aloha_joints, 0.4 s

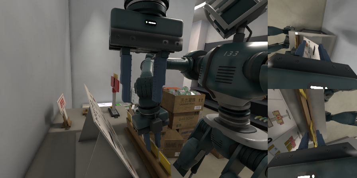R joints 91 -11 -108 62 -69 80 -31, 418 111 107, -21 -2 -98, -96 -17 21, 26. L joints 127 36 -123 80 -65 91 -53, 520 266 326, 0 11 -99, 100 4 0, 44. Torso joints 415. Base. Camera 578 460 377, -21 -96 -20, -98 20 7
[2.216, 0.634, -2.143, 1.400, -1.135, 1.589, -0.924, 0.40, 1.585, -0.186, -1.887, 1.087, -1.212, 1.388, -0.536, 0.23, 0.415, 0.000, 0.000, 0.000]

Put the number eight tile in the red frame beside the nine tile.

[2.216, 0.634, -2.143, 1.400, -1.135, 1.589, -0.925, 0.40, 1.585, -0.186, -1.887, 1.088, -1.212, 1.388, -0.536, 0.00, 0.415, 0.000, 0.000, 0.000]
